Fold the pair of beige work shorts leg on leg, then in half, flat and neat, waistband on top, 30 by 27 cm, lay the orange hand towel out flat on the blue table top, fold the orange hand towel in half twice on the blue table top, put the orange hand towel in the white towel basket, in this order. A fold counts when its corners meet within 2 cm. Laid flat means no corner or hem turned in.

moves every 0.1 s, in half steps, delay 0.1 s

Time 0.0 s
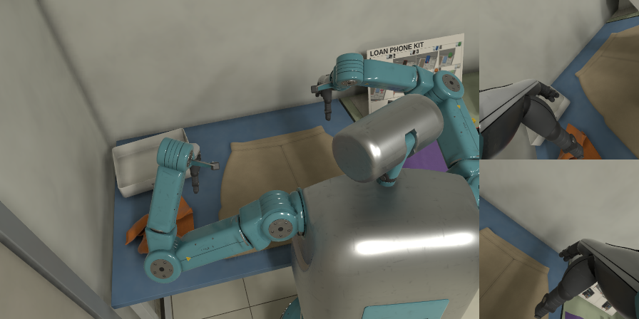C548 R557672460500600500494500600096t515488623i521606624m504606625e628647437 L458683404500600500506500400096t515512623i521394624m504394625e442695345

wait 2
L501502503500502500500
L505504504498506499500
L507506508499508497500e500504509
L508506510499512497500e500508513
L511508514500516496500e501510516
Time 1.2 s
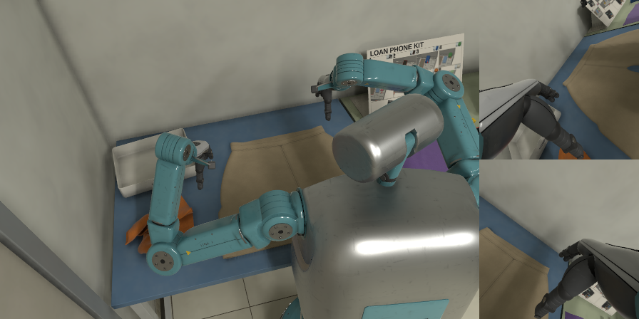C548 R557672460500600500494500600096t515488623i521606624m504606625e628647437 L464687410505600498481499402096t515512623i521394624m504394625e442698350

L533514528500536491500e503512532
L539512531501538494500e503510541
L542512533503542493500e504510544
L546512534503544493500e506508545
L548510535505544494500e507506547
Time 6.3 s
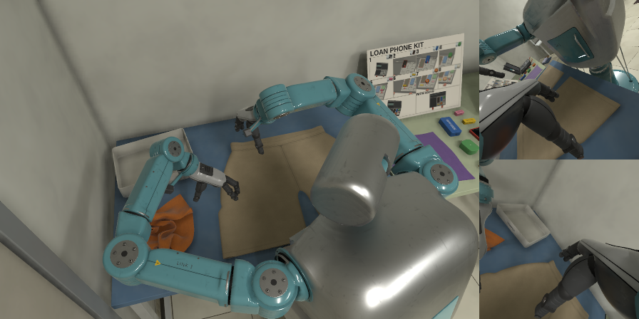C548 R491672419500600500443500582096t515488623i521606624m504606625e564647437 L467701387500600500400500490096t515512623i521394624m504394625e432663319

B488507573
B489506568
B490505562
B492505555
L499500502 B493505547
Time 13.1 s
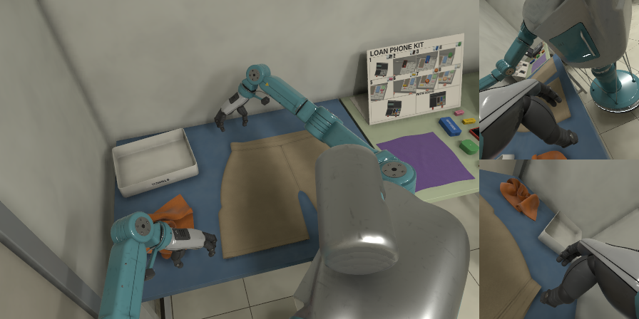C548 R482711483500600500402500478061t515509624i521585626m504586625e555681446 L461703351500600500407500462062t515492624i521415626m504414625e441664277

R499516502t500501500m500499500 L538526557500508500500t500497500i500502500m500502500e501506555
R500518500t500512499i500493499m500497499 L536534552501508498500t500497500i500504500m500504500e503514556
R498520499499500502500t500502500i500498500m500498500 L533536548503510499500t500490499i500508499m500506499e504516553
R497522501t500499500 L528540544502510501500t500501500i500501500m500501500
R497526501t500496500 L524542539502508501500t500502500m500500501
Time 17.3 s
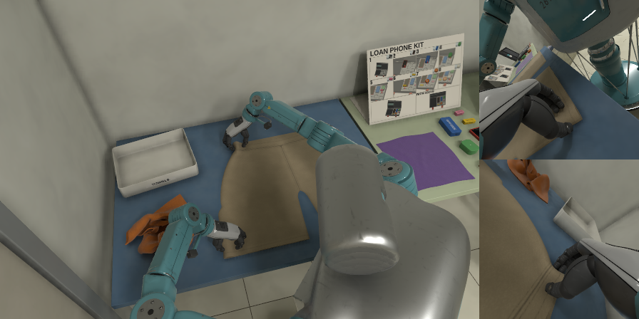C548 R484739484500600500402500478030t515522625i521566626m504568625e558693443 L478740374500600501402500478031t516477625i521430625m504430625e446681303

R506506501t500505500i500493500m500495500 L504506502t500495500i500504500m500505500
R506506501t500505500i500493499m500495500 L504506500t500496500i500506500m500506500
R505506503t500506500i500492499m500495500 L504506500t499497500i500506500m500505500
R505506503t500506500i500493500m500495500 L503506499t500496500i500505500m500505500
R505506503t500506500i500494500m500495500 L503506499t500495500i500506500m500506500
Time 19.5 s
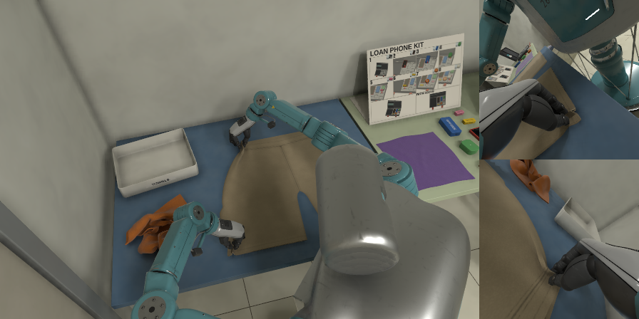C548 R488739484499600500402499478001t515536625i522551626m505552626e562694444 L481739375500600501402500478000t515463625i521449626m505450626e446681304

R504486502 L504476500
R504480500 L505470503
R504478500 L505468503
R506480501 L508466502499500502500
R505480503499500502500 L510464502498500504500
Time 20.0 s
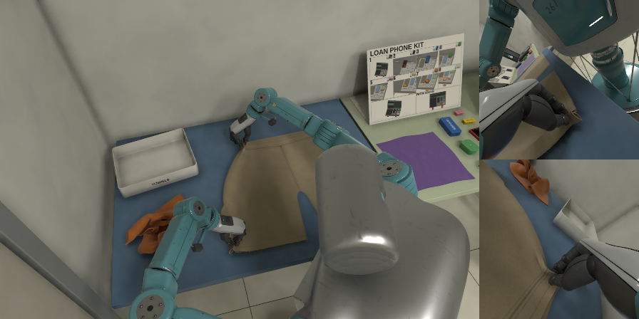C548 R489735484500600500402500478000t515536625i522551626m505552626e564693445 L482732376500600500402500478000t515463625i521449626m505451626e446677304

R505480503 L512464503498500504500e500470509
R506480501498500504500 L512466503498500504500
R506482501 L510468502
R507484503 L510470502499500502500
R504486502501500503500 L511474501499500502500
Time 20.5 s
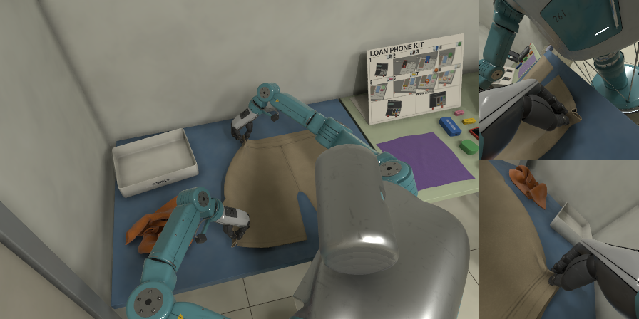C548 R490730485498600499402497478000t515536625i522551626m505552626e566692447 L485723376497600499402497478000t515463625i521450626m505451626e446671306

R504490502 L509478500499500502500
R504494502 L506484501499500502500
R502496501
hold
hold
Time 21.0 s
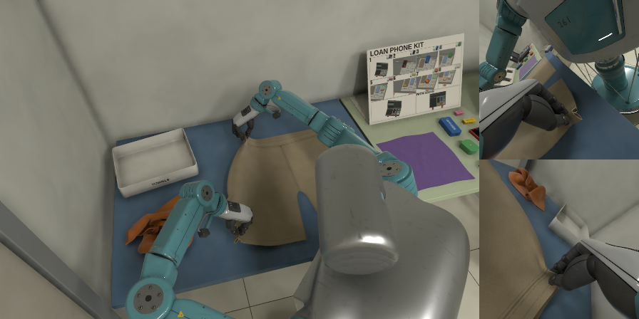C548 R491728485496600499402496478000t515536625i522551626m505552626e567692447 L487719376495600499403495478000t515463625i521450626m505451626e446669307

hold
hold
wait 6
R502496501499500502500 L504492502
R504492502 L508482502501500503500
R507488503 L512476503
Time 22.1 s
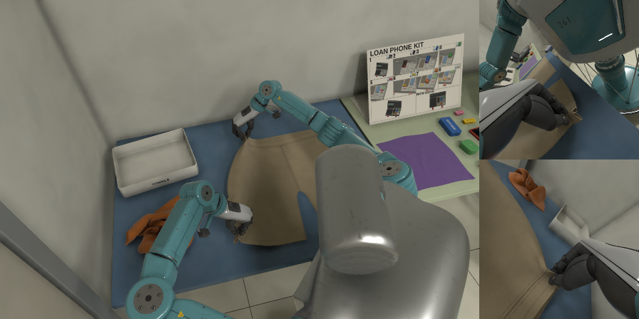C548 R491728485496600499402496478000t515536625i522551626m505552626e568692447 L487718377495600499403495478000t515463625i521450626m505451626e447668307

R508486502499500502500 L514472502499500502500
R508484502 L516470503498500504500
R508484502499500502500 L518468504e507468510
R510482502 L520466505498500504500e508472512
R512482503498500504500 L522464506498500504500e509474513
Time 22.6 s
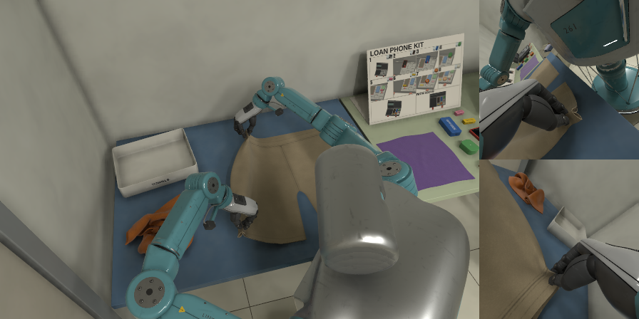C548 R493724485494600499402494479000t515536625i522551626m505552626e570691448 L491711377492600498403492478000t515463625i521450626m505451626e448662310

R512482503 L524464505e509474513
R512482503501500503500 L526462505500500504500
R512482503501500503500 L526464505
R514482504498500504500 L528464506498500504500
R514482502 L530464507498500504500
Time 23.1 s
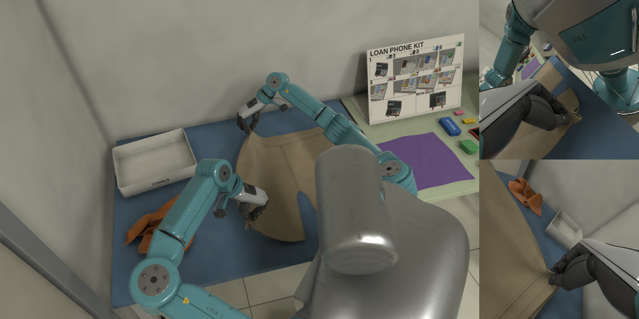C548 R496719486492600498403492479000t515536625i522551626m505552626e573690449 L498701379489599498403489478000t515463625i521450626m505451626e451655314

R514482502499500502500 L532464508
R515484505501500503500 L532466508499500502500
R516484503 L534468507498500504500
R516486503498498504500 L534468507500500504500
R516486503 L534468507
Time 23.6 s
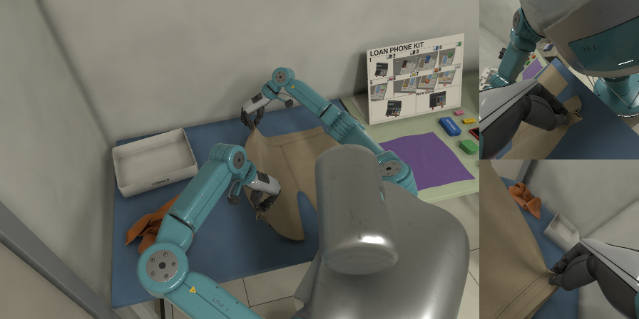C548 R500714487490599498403489479000t515536625i522551626m505552626e577690450 L506692381486599497403485479000t515463625i521450626m505451626e456649319

R515488505499500502500 L533472509499500502500e524472520
R514486504 L533474509499500502500
R514488504499500502500 L534476507500500504500
R514490502 L532478506
R514492502499500502500 L528480506499500502500
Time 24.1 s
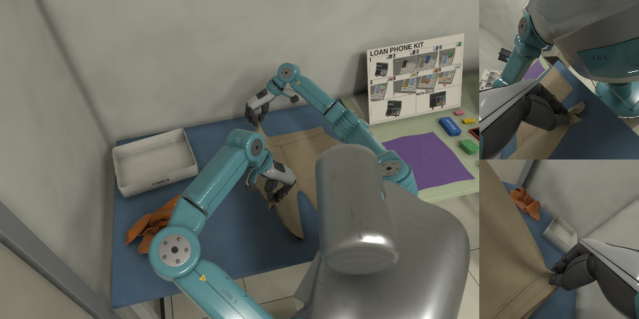C548 R504711488488599497403487478000t515536625i522551626m505552626e580689450 L515685383483598496404482479000t515463625i521450626m505451626e462643324

R512492503 L526482505499500502500
R510492502499500502500 L522484504e518480508
R508492502 L520488505e519476507
L512494503
hold
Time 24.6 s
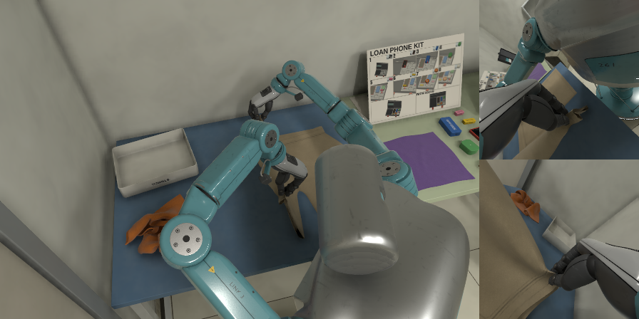C548 R507709488486599496403486479000t515536625i521551626m505552626e582688450 L520681384482598496404481479000t515463625i521450626m505451626e466639326

hold
hold
hold
hold
Ri496472485
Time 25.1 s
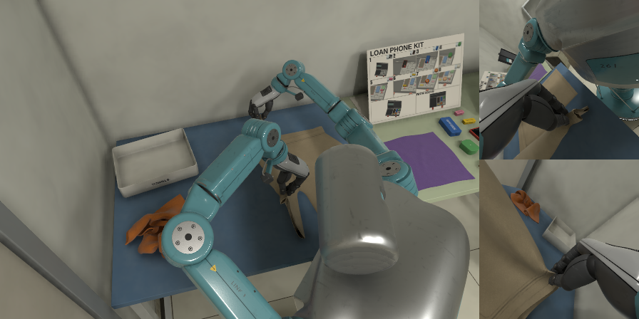C548 R507709488487599496403486479000t515536625i521551626m505552626e582688450 L521681384482598496404481479000t515463625i521450626m505451626e466638326

hold
hold
B496495500
B487485500
R505500503 L504498502499500502500 B476474500
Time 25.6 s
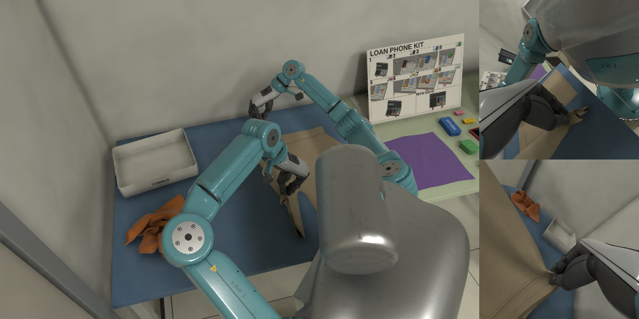C548 R508709489487599497403486478000t515536625i522550626m505552626e585688451 L522681384482598496404482479000t515463625i521450626m505451626e470638327

B467465500
B463461500
B463460500
B467464500
B474471500
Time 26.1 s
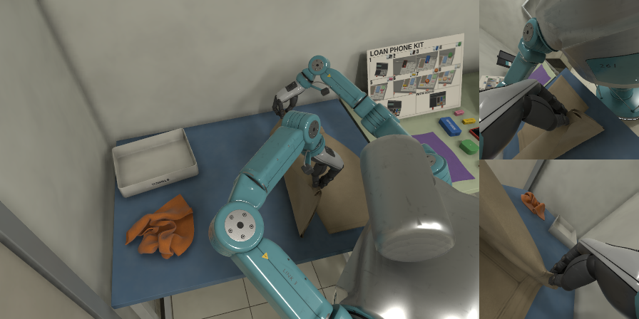C548 R535709495486599496403486479000t515536625i522550626m505552626e612688457 L549681390481598496404481479000t515463625i521450626m505451626e497638333

B483482500
hold
hold
hold
hold
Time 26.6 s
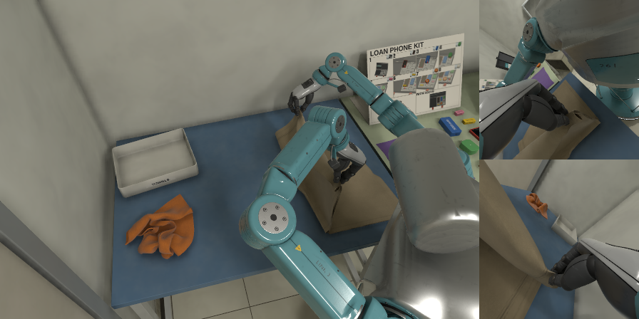C548 R543709496487599496403486479000t515536625i522550626m505552626e618688458 L557681392481598496404481479000t515463625i521450626m505451626e503638334

hold
hold
hold
hold
hold
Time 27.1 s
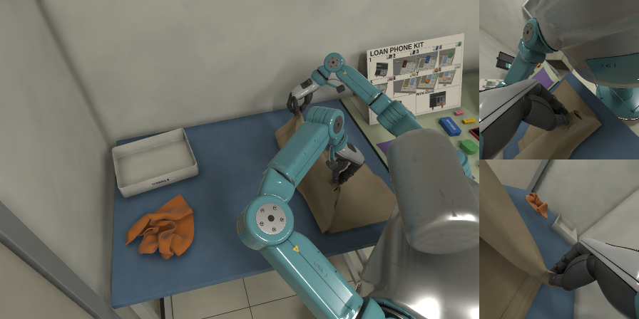C548 R543709496487599496403486479000t515536625i522550626m505552626e618688458 L557681392481598496404481479000t515463625i521450626m505451626e503638334

hold
hold
hold
hold
hold
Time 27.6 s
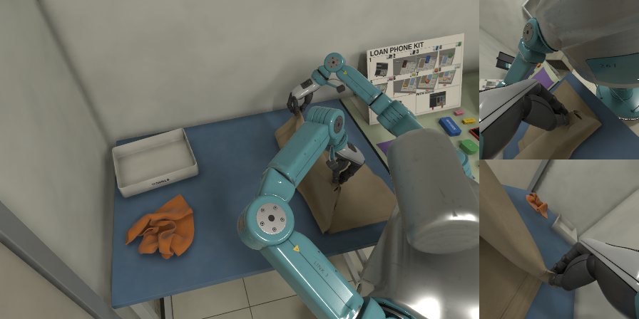C548 R543709496486599496403486479000t515536625i522550626m505552626e618688458 L557681392481598496404481479000t515463625i521450626m505451626e503638334

hold
hold
hold
hold
hold
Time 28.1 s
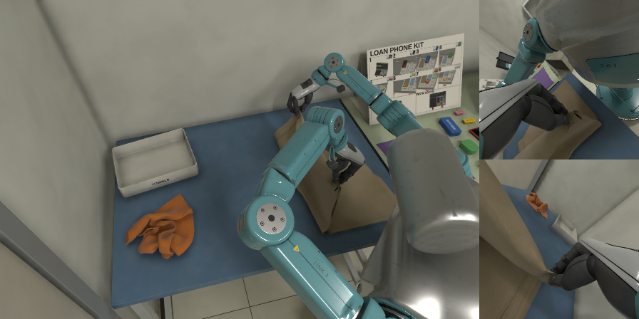C548 R543709496486599496403486479000t515536625i522550626m505552626e618688458 L557681392481598496404481479000t515463625i521450626m505451626e503638334

hold
hold
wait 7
R504502502 L508504502
R505506503499500502500 L518510504
R509508504 L525514507499500502500
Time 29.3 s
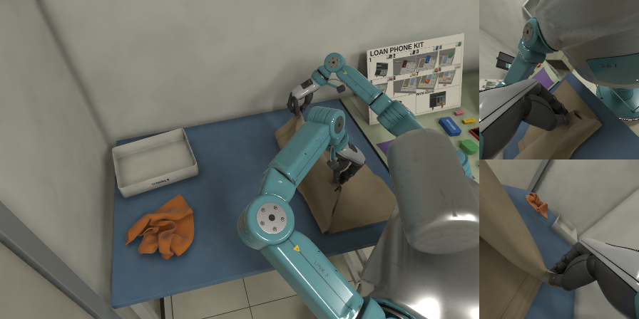C548 R544710497486599496403486479000t515536625i522550626m505552626e619689458 L559682392481598496404481479000t515463625i521450626m505451626e504638335

R512510503500500504500 L528518506
R514512504 L532520508499500502500
R515512505500500504500 L534522507
R515512505 L534526507
R514514504500500504500 L534528507502500501500
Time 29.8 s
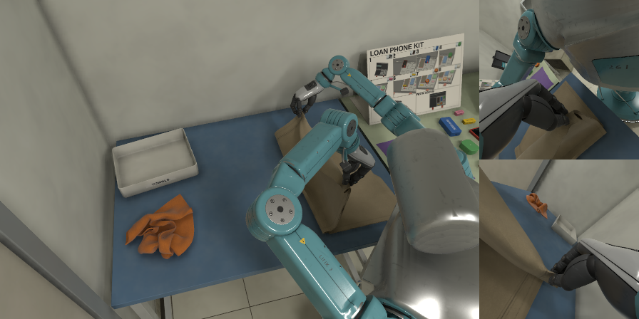C548 R547713498483598496404483479000t515536625i522550626m505552626e622690458 L566687394480598495404479479000t515463625i521450626m505451626e507639339

R514514504498500504500 L534528507
R516514503498500504500 L535528510e520504518
R516514503 L533530509e522504519
R516516503499500502500 L532530508e518508517
R514514504498500504500 L528528506e518508517
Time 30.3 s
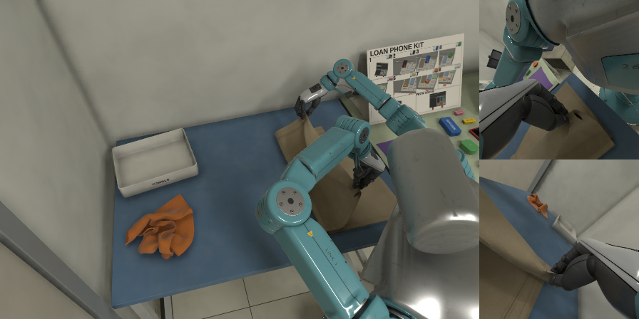C548 R551717498480598495404480479000t515536625i522550626m505552626e627693457 L576695396480598496405479479000t515463625i521450626m505451626e513641345

R512512503 L524524505500500500500
R510510502 L521522503
R508508502501500503500 L516518503
hold
R502502501500500500500
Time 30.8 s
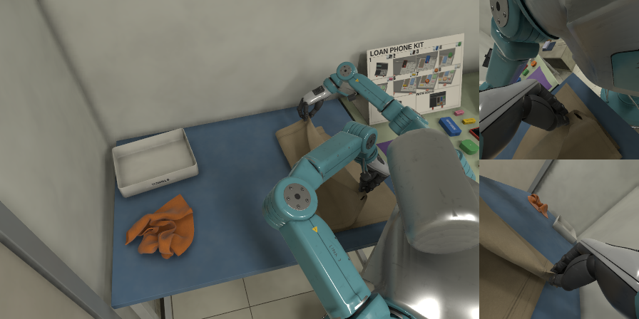C548 R553719499478597495405477479000t515536625i522550626m505552626e629694456 L581701397480598495405479479000t515463625i521450626m505451626e516643347

L500500500
hold
hold
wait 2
L498500499
R498500499 L496500498
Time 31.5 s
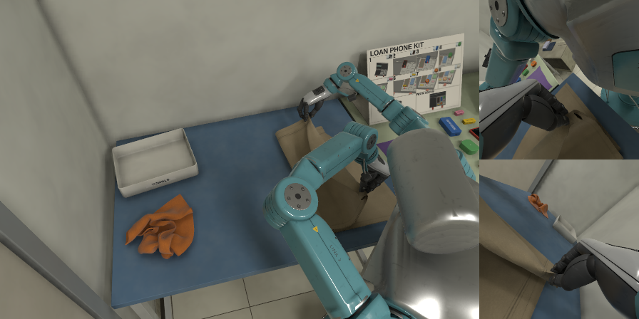C548 R553719499478597495405478479000t515536625i522550626m505552626e629694456 L581701397480598496405479479000t515463625i521450626m505451626e516643347

R495500497 L494500499 B499499500
R492500498 L492500498 B497497500
R490498498 L492500498 B496496500
R490498498 L490500498 B496495500
R486500498 L484500497 B496495500
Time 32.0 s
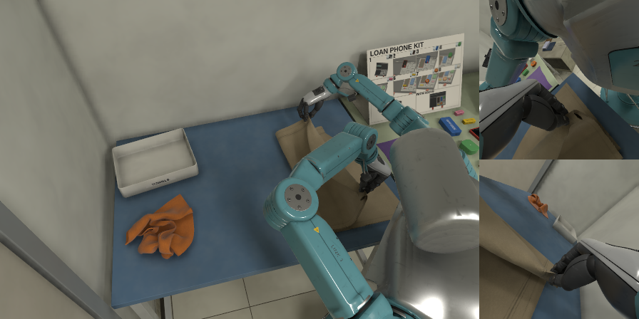C548 R553719499478597495405478479000t515536625i522550626m505552626e630694457 L581701397480598496404479479000t515463625i521450626m505451626e517643347

R481500498 L482500496 B495494500
R480500495 L482498496 B493493500
R480500495 L480498495 B493492500
R478500494 L478500494 B492492499
R474500495 L474500495 B492491499
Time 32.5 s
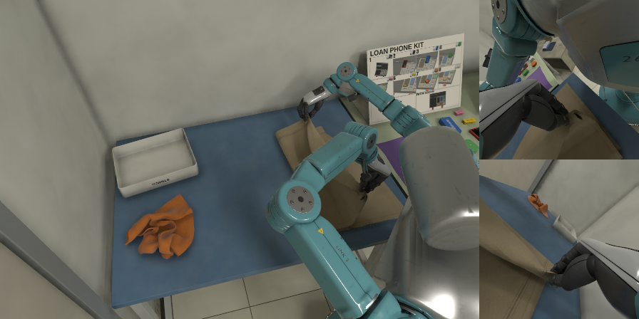C548 R553719499478597495405478479000t515536625i522550626m505552626e631694458 L581701397480598496404479479000t515463625i521450626m505451626e518644346

R473500492 L472500494 B491490500
R472498494 L472500494 B491489500
R469500495 L470500493e482496483 B490489500
R469500495 L470500493 B490489500
R468500492 L468500492 B490489500
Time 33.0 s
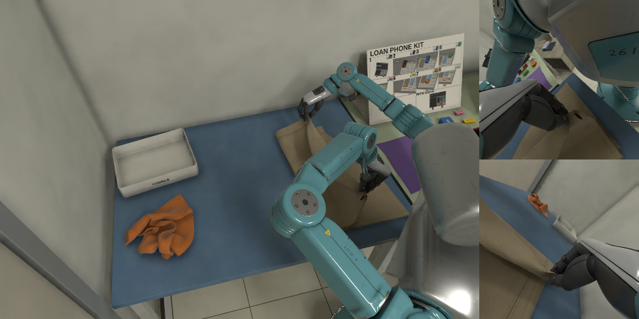C548 R553719499478598495405478479000t515536625i522550626m505552626e633694460 L581701397480598496404479479000t515463625i521450626m505451626e521644344

R467500491 L468500492 B489488500
R466500493 L466500493 B489488500
R467498491 L468498492 B489488499
R467500491 L467498491 B489488499
R466500493 L467500491 B489487500
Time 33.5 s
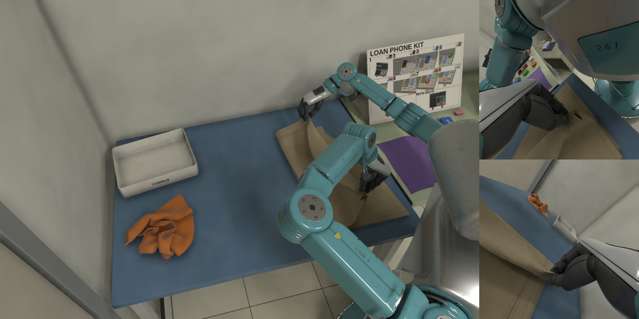C548 R553719499478598495405478479000t515536625i522550626m505552626e634694461 L581701397480598496404479479000t515463625i521450626m505451626e523646342

R466500493 L466500493 B489487500
R464498492 L466500493 B489488500
R466500493 L467500491e483500479 B489488500
R467498491 L467500491e486500483 B489488500
R468500492 L468500494e486502483 B489488499
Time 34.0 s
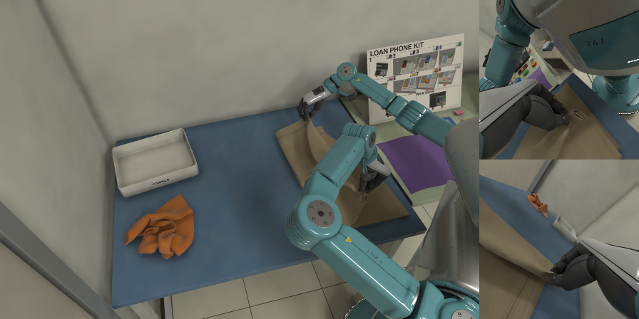C548 R553719499478598495405478479000t515536625i522550626m505552626e636692462 L581701397480598496404479479000t515463625i521450626m505451626e528647338

R469498495 L469500495e489502486 B490489499
R470500493 L470500493 B490489500
R470500493 L470500493 B490489500
R472500494 L473500492 B491490500
R476500495 L474498495 B492491500
